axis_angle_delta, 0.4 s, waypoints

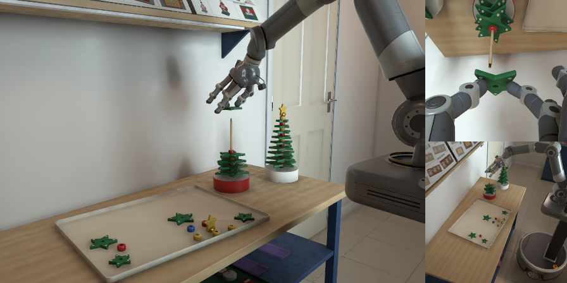R 743 14 358, 55 0 -83, 0 100 1, 28, tips 0 -25 176, 30 93 177, 0 26 178, -30 94 177. Base. Camera -318 916 482, 78 -59 -20, -60 -80 -1

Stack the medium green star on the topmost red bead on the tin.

position: 0.5 -1.2 -0.9; rotation: -0.47 -0.74 -0.48 0.3; gripper: 1.3; thumb: 0.0 1.0 -0.3; index: 0.0 0.1 0.0; middle: 0.0 -1.6 -0.5; ring: 0.0 0.1 0.0
base: 0.0 0.0 0.0
